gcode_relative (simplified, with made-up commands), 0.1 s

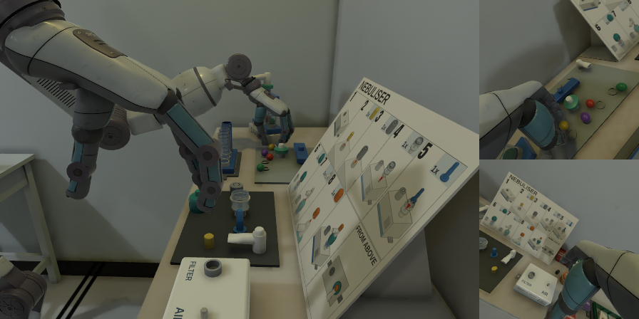R 640 -266 1028, 0 0 -100, 100 0 0, 119, tips 21 -14 152, 30 130 154, 6 130 155. L 788 447 840, 0 0 -100, -97 23 -1, 27, tips 22 -34 153, 30 -82 154, 6 -81 154. Base. Camera 774 -576 1187, -8 92 -38, 100 8 -2

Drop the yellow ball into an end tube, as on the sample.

T2 G91 G1 X0.2 Y0.0 Z-2.5 A0.0 B0.0 C0.0 S22.5
T2 M100 (index) 0.0 1.1 0.5
